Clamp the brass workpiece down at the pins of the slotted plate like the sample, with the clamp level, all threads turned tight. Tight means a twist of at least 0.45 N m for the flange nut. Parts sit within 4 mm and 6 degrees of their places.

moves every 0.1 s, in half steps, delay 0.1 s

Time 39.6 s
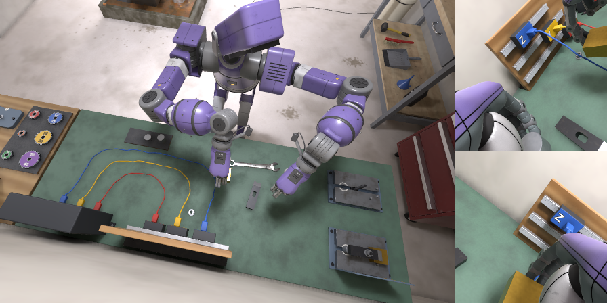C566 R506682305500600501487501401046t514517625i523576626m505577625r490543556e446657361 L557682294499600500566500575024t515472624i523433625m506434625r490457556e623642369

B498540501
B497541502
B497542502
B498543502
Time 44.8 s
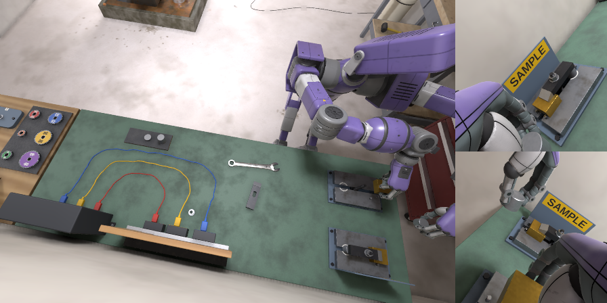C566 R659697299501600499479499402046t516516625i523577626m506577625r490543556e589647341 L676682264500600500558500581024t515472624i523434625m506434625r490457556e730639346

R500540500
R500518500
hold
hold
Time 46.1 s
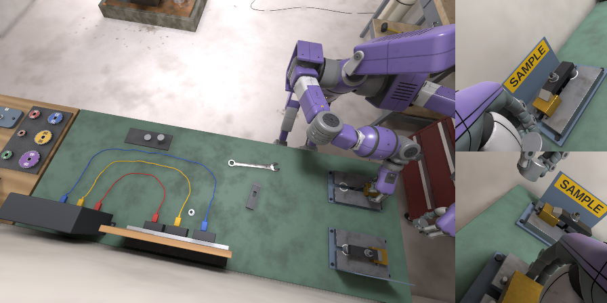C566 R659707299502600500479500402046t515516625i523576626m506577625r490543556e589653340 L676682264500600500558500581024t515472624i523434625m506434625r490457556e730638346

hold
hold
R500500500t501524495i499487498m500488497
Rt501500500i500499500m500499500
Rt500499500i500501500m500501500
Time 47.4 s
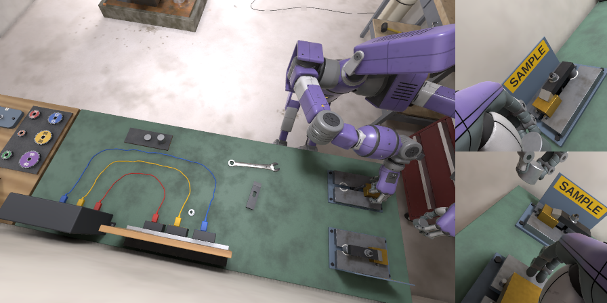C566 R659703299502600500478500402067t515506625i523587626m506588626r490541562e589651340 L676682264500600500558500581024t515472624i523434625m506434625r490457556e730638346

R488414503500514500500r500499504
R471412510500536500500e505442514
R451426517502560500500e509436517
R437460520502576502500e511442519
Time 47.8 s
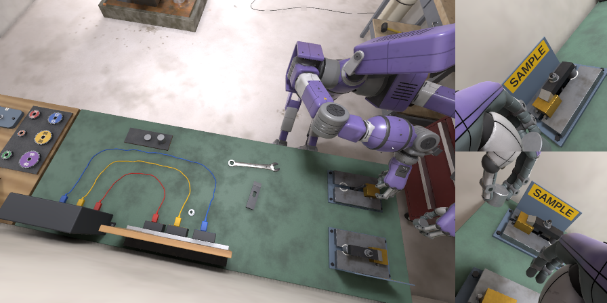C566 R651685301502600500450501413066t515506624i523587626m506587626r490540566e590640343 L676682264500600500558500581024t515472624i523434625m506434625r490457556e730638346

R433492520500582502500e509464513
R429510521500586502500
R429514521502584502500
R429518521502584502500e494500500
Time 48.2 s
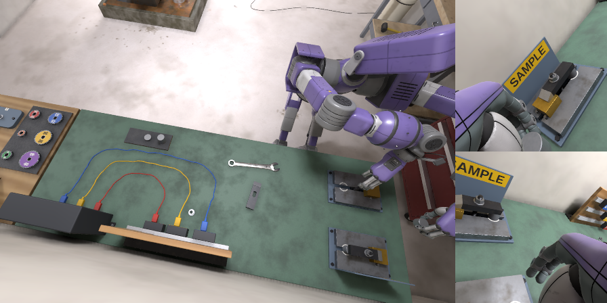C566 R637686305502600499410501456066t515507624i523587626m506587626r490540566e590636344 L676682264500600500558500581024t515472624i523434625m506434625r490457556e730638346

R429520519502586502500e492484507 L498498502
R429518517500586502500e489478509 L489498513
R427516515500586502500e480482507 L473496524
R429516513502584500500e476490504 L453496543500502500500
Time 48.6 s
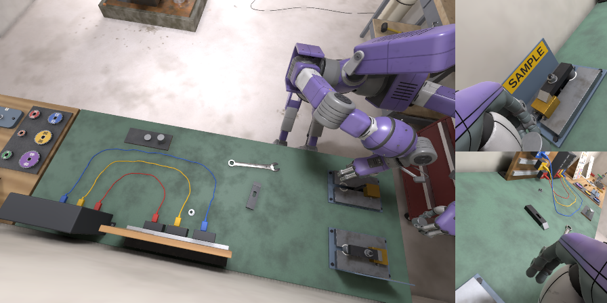C566 R624690308500600499400501509066t515507624i523587626m506587626r490540566e587632345 L673682266500600499558500581024t515472624i523434625m506434625r490457556e730638347

R429514511502582500500e468498500 L436494558502504500500
R426516509502584502500e460506499 L424492571502504500500
R426516507502584502500e452510499 L417490578500504500500
R428516503500582500500 L417492578500506502500
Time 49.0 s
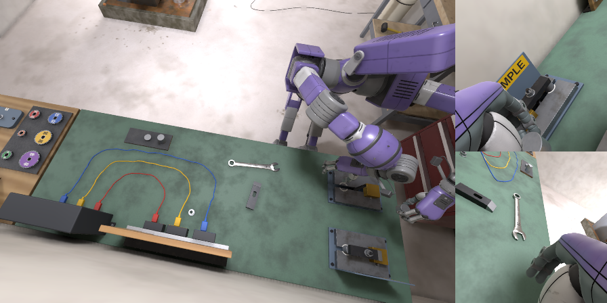C566 R609693310500600500422500563066t515507624i523587626m506587626r490540566e579633345 L659680280500600500560500580024t515472624i523434625m506434625r490457556e730634348

R428516501500584500500 L415494578500506502500
R426516499500584500500 L417502578
R428516497502582500500 L421514575502504500500
R428516495500582500500 L430542565502506500500e469490480
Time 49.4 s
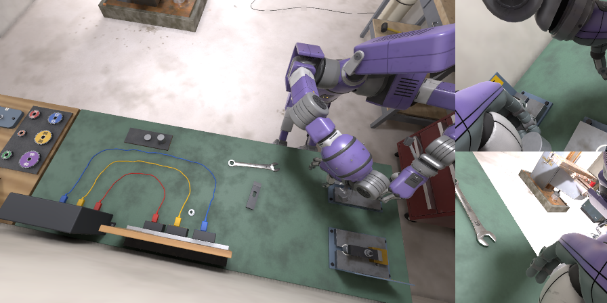C566 R593696310500600500479500598066t515507624i523587626m506587626r490540566e566637345 L640682298500600500563500577024t515472624i523434625m506434625r490457556e725628347

R425516493500584500500 L441568552e470504472
R423516489500582500500 L464586532e476516472
R425514487500582500500 L483586517e484524475
R425516485500582500500 L494570506
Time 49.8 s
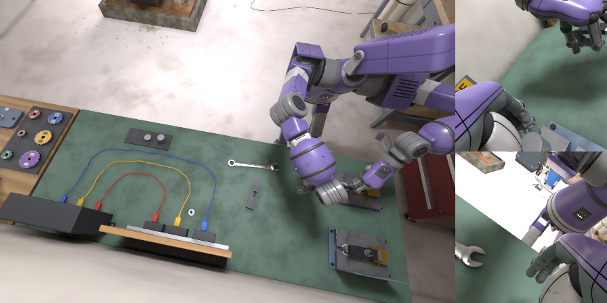C566 R579699308500600500530500595066t515507624i523587626m506587626r490540566e551641349 L633697303500600500564500577024t515472624i523434625m506434625r490457556e720630342

R425514483500584500500 L498548502
R425516481500582500500 L500520500
R422516479500582500500
R422514477500580500500
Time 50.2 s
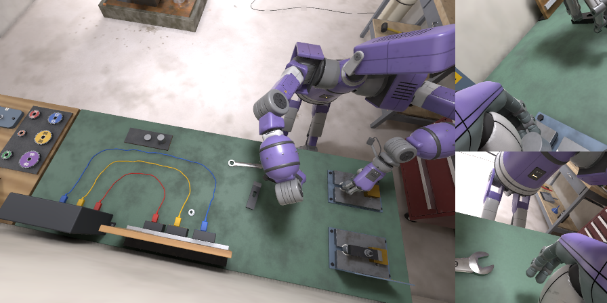C566 R561703303500600501584500555066t515507624i523587626m506587626r490540566e539645356 L633703304500600500564500577024t515472624i523434625m506434625r490457556e719633340

R420514475500582500500 L500500500
R424516475498582500500
R422516475498582500500 Lt503470489i498517494m499515494
R428514479500576500500
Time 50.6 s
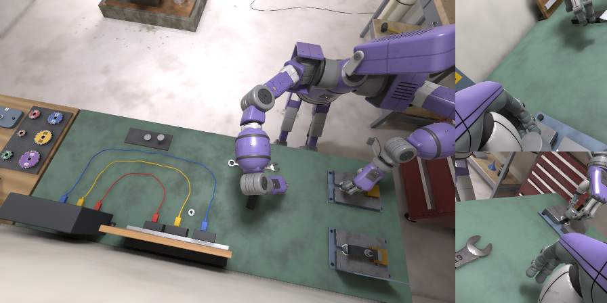C566 R547706298500600501600500506066t515507624i523587626m506587626r490540566e528648364 L633703304500600500564500577023t515472624i524434625m506434625r490457556e719633340

R437512480500570500500
R451510483498554502500
R467506490498536502500
R484502495
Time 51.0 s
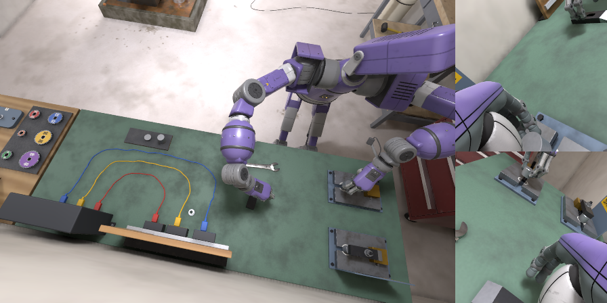C566 R536708295500600501594500467066t515507624i523587626m506587626r490540566e523648370 L633703304500600500564500577023t515472624i524434625m505434625r490457556e719633340

R496500498500504500500
R500500500500500500500 L500498500
hold
L500500500
R500500500 L502508498498502500500
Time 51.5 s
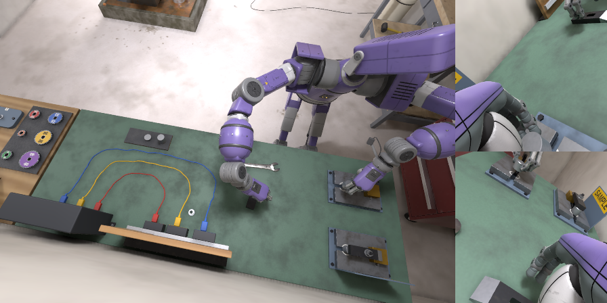C566 R536708295500600500594500465066t515507624i523587626m506587626r490540566e523648371 L633703304500600500564500577023t515472624i524434625m505434625r490457556e719633340

L502516498
L502518500
L500516500
L500514500
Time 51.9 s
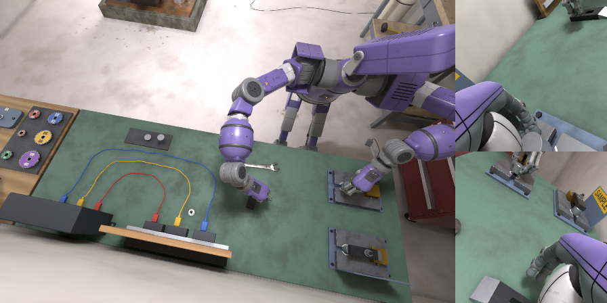C566 R536708295500600500594500465066t515507624i523587626m506587626r490540566e523648370 L633707303500600499565501576023t515472624i524434625m505434625r490457556e719634339

L500512500
hold
hold
hold
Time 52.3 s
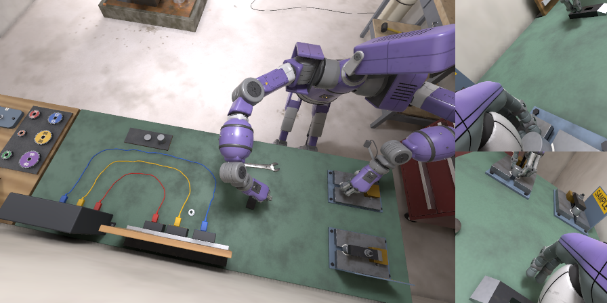C566 R536708295500600500594500465066t515507624i523587626m506587626r490540566e523648370 L633708303500600499565501576023t515472624i524434625m505434625r490457556e719635338

R500504498t500505500i501497500m500495500 L500500500t501484496i499509498m500507498
R500508498 Lt501500500i500501500m500501500
R500510498t500505500i500497500m500495500 Lt500501500i500499500m500499500
R500510496t500504500i500496500m500496500 Lt500501500i500498500m500498500
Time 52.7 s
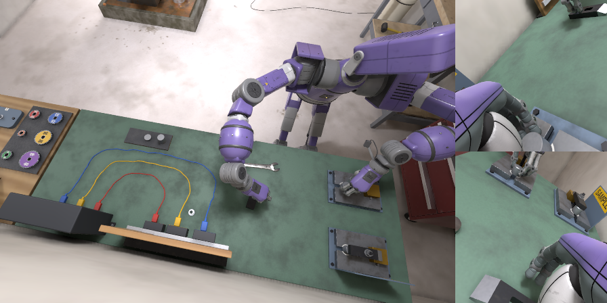C566 R536709294500600500594500465057t515511624i524584626m506582626r490540566e523649370 L633708303500600499565501576027t515475624i525433625m505434626r490457556e719635338

R500516496 Lt500501500i500498500m500498500
R500522498t500501500i500500499 Lt500502500i500497500m500497500
R500526498t500508499i499497499m500495498r500500499 L500498500t500508500i499492500m500492500r500501504
R500524498t500501500i500498500m500500499r500500501 L500494500t500508500i499492500m500492500r500501505
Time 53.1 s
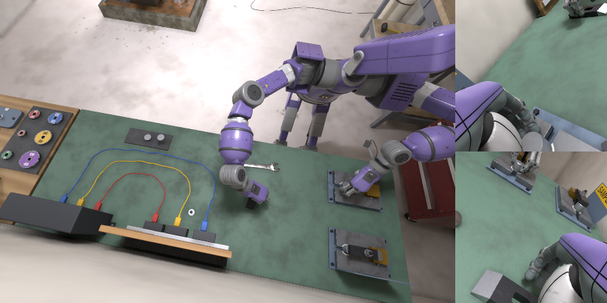C566 R535713294500600500594500465050t515515624i524581625m506578625r490540566e523651369 L633708303500600499565501576034t515478624i525428625m505429626r490457556e719635339

R502516500m500501500 L500480500i499495500m501494500r500501505
Rr500500501 L502462500t500502500r500501505
L508434501r500501505
L520410501r500501504e528472534
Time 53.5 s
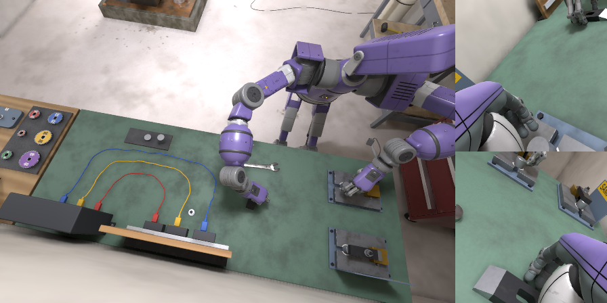C566 R536715294500600500594500465050t515515624i524579626m506579625r490540567e523652369 L634701303500600499565501576045t515483624i524423625m506423626r490459564e720631341

L546406505500498500500
R500500500 L573418507500496500500
L597446510500496500500
L613470511502494500500
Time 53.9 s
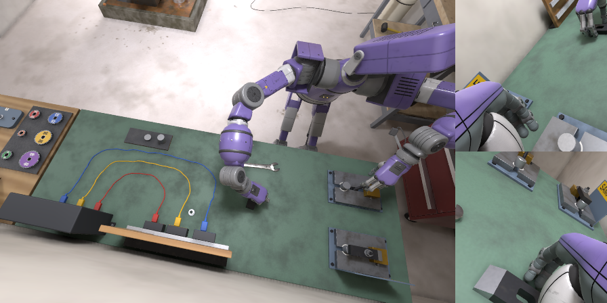C566 R536715294500600500594500465050t515515624i524579626m506579625r490540567e523652369 L647684305499600499563501578045t515483624i524423625m506423626r490460566e732630353

L623488510502494500500
L623494510502494500500
L613498511502494498500
L605500509502494498500
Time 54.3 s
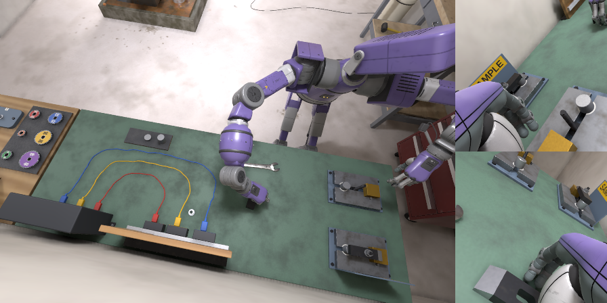C566 R536715294500600500594500465050t515515624i524579626m506579625r490540567e523652369 L674682308499600500559501580045t515483624i524423625m506423626r490460566e748645369

L581500507500496498500
L554500504
L526500500
L510500499
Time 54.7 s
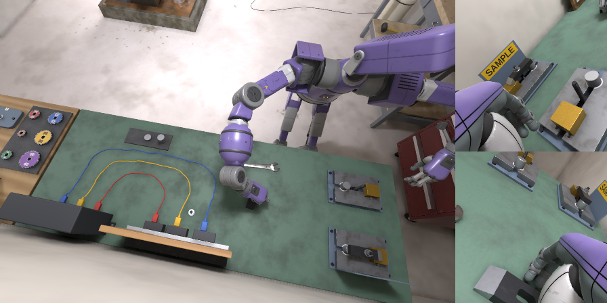C566 R536715294500600500594500465050t515515624i524579626m506579625r490540567e523652369 L684682308499600499558501581045t515483624i524423625m506423626r490460566e753654376

hold
hold
Rt500503500i500497500m500497500
Rt500509500i500491500m500492500
Rt500512500i500488500m500488500
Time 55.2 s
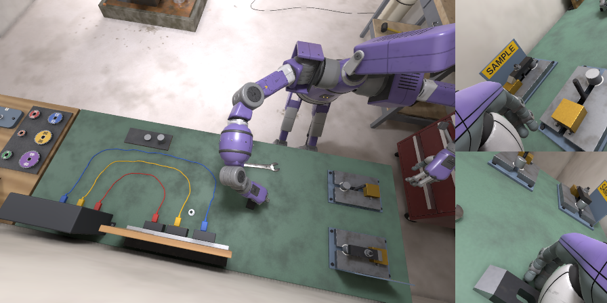C566 R536715294500600500594500465043t515518624i524575626m506576625r490540567e523652369 L684682308500600500558501581045t515483624i524423625m506423626r490460566e753654376

Rt500511500i500487500m500488500
Rt500511500i500494500m500489500
Rt501508498i499496498m500497498r500500499
Rt502525492i498488496m499491495r500500497
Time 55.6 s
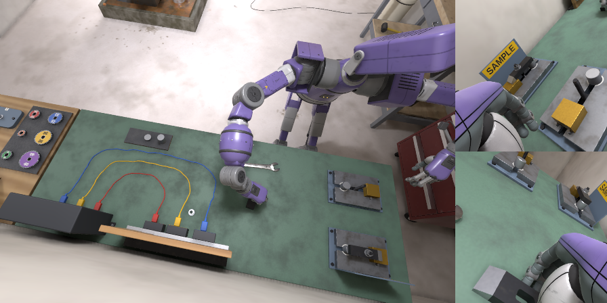C566 R536715294500600500594500465030t515523625i524568626m507568626r490540566e523652369 L684682308500600500558501581045t515483624i524423625m506423626r490460566e753654376

Rt504540482i497480493m499483491
Rt505542480i497478492m499480491r500500497
Rt505543480i497475491m499478490r500500497
R502496500500498500500t505542480r500500497
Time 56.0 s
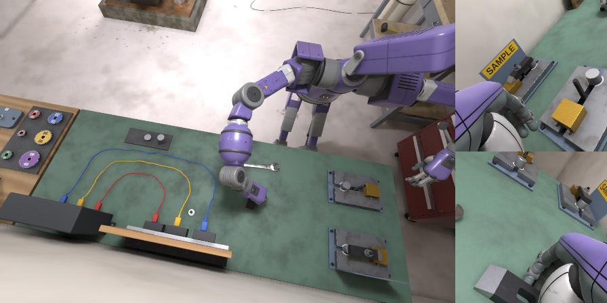C566 R535715294500600500594500465028t515526624i524568625m506568625r490540562e523652369 L684682308500600500558501581045t515483624i524423625m506423626r490460566e753654376

R506480502500494500500r500500497
R512464503498486500500r500501497
R527452508498468500500
R541454517500450500500r500501497
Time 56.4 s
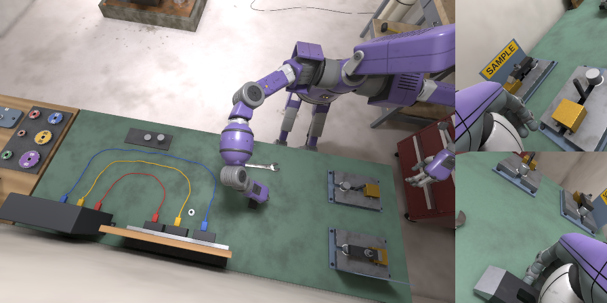C566 R538710295500600500597500476028t514526624i525568625m506568625r490541559e524650368 L684682308500600500558501581045t515483624i524423625m506423626r490460566e753654376

R551466521500438500500
R556476522500434500500
R558484522500432500500t506543479r500501499
R558484522502432500500
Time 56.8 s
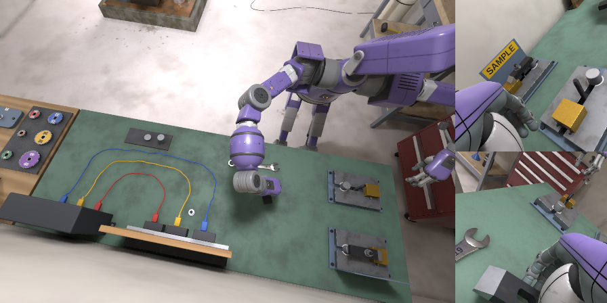C566 R549705299500600499598500521028t514526624i525568625m506568625r490542556e530648362 L684682308500600500558501581045t515483624i524423625m506423626r490460566e753654376

R558486522502432502500
R558486522500434502500
R556486524500432500500
R556486524500432500500
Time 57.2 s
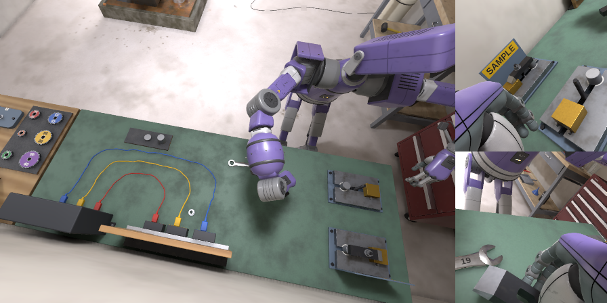C566 R560703304499600499577501564028t514526624i525568625m506569625r490543556e537647356 L684682308500600500558501581045t515483624i524423625m506423626r490460566e753654376

R558486522502432500500
R555484520502434500500
R557484520500432500500e543480477
R555486520500432500500e543476481
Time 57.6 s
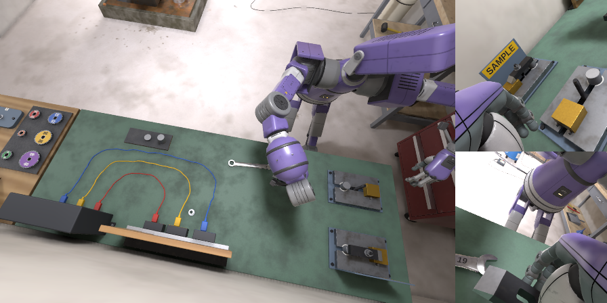C566 R572700308500600500537501593028t514526624i525568625m506569625r490543556e545644352 L684682308500600500558500581045t515483624i524423625m506423626r490460566e753654376

R555486518500432500500
R555484514500432500500
R555486510500434500500e551474485
R555486510502434500500e555468488
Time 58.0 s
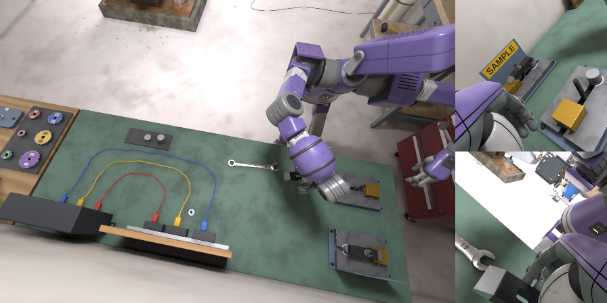C566 R583698311500600499489501599028t514526624i525568625m506569625r490543556e554639348 L684682308500600500558501581045t515483624i524423625m506423626r490460566e753654376

R555486508500434500500e553470490
R553486507500434500500t507542479r500501500e546476495
R552484505500432500500
R552484503500432500500
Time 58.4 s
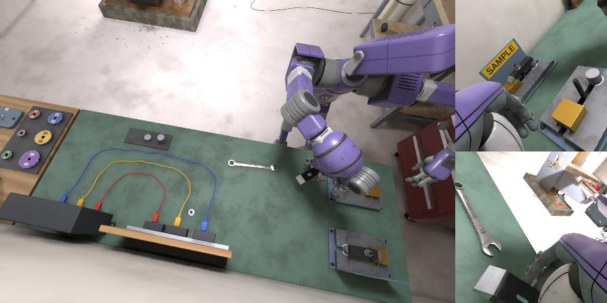C566 R594696313500600500444500583028t515526624i525568625m506568625r490543556e565634347 L684682308500600500558501581045t515483624i524423625m506423626r490460566e753654376

R552486501500432500500
R550486499500434500500
R550486497500434500500
R552484495500434500500
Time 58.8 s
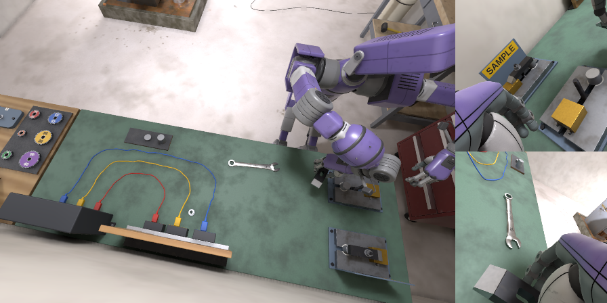C566 R605693313500600500412500547028t515526624i525568625m506568625r490543556e573632346 L684682308500600500558501581045t515483624i524423625m506423626r490460566e753654376

R552484493500432500500
R551484491498432500500e528480506
R550486491498432500500e524480506
R547486489500434500500e518482507
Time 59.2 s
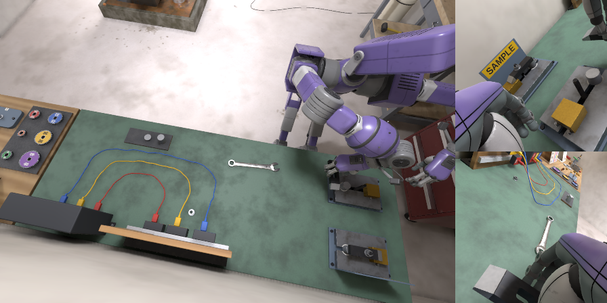C566 R615691311500600499400500501028t516526624i525568625m506568625r490543556e579628347 L684682308500600500558501581045t515483624i524423625m506423626r490460566e753654376

R549486487500432500500e512484507
R549486485500432500500e508488505
R547486485500434500500e502490506
R549484485500432500500e498496502
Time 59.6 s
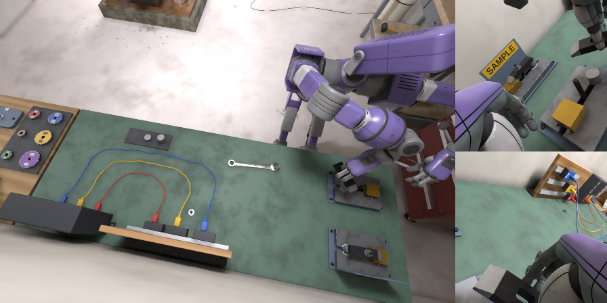C566 R626689308500600499411499454028t516526624i525568625m506568625r490543556e581626348 L684682308500600500558501581045t515483624i524423625m506423626r490460566e753654376

R549484487500432500500e490504499
R549486487500432498500e488502499
R547486485500432498500e486500501
R547488485500434500500e488500501
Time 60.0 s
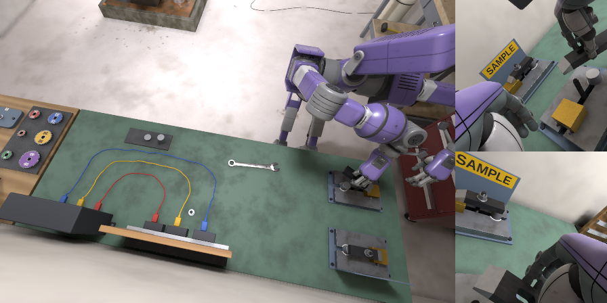C566 R636686305500600500443500418028t516526624i525568625m506568625r490544556e579626348 L684682308500600500558501581045t515483624i524423625m506423626r490460566e753654376

R545498485500436500500e488508497
R541512487500444498500
R530524492500460498500
R516530495500478498500
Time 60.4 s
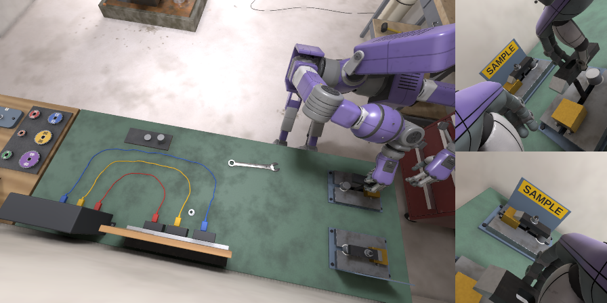C566 R644688302500600500479500402028t516526624i525568625m506568625r490544556e577629347 L684682308500600500558501581045t515483624i524423625m506423626r490460566e753654376

R506522498500490500500
hold
hold
R498496502
R498498502
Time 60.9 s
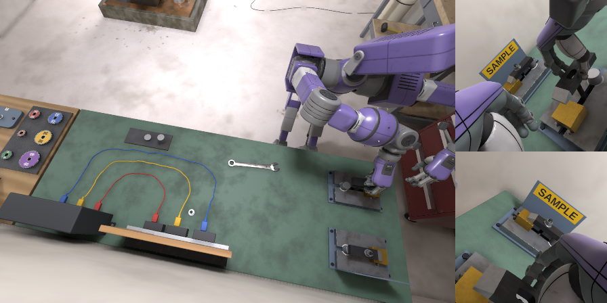C566 R645691302500600500484500401028t516526624i525568625m506568625r490544556e576631346 L684682308500600500558501581045t515483624i524423625m506423626r490460566e753654376

R498502498500502500500
R496508496500502502500
R498512496
R498516498
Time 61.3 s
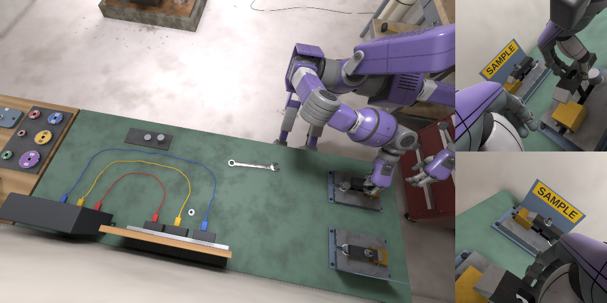C566 R644693301499600500483500401028t516526624i525568625m506568625r490544556e577632346 L684682308500600500558501581045t515483624i524423625m506423626r490460566e753654376

R500522500
R500526500
R500526500
R500526502
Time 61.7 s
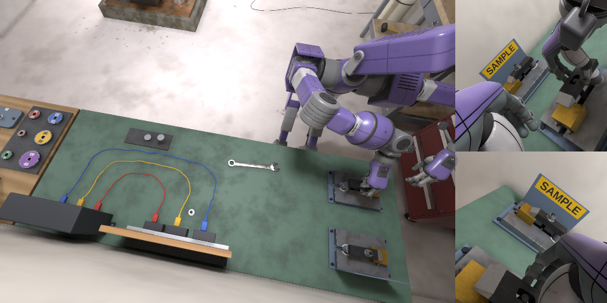C566 R644698301499600500483500402028t516526624i525568625m506568625r490544556e577635344 L684682308500600500558501581045t515483624i524423625m506423626r490460566e753654376

R500520502
R500514500t505542480i496474491m499479491
R500506500
hold
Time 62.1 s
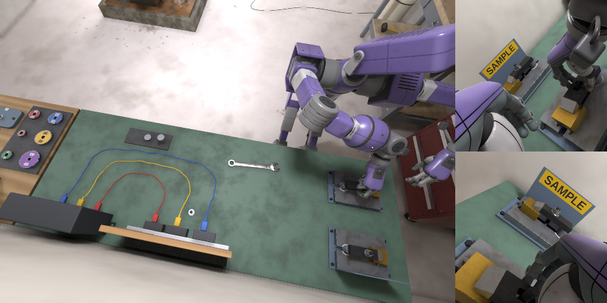C566 R644702301499600500483499402028t515526624i525568626m506568625r490544556e577636344 L684682308500600500558501581045t515483624i524423625m506423626r490460566e753654376

hold
R500502500t502523493i497487496m500489496
Rt501500500i499500500m500499500
Rt500499500i500501500m500501500
